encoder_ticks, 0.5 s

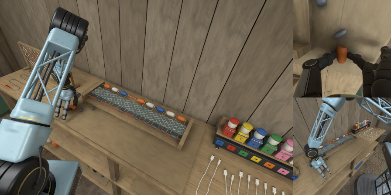R joints 10 56 33 101 -51 37 -107, 721 162 44, 4 -1 -100, -94 33 -4, 28, tips 0 -28 175, 30 116 164, 0 23 177, -30 114 166. Torso joints 603. Base. Camera -111 -324 878, 76 -4 -65, 1 -100 7
2159,2691,2420,3195,1470,2466,828,28,0,-28,175,30,116,164,0,23,177,-30,114,166,603,0,0,2048

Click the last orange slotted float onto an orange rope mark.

2189,2626,2433,3203,1541,2507,879,13,0,-18,173,30,101,174,0,10,173,-30,104,172,603,0,0,2048
